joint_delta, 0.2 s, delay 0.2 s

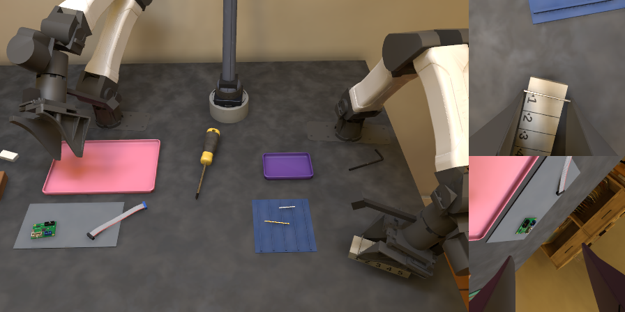R joints -17 -54 152 30 73 25, 286 -297 870, 81 6 -59, 30 81 50, 75. L joints -14 31 94 66 72 58, 400 293 788, -9 -34 -93, -96 27 -1, 49. Camera 869 85 1497, -69 -6 -72, -8 100 0

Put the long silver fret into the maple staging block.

L500503499503495500490
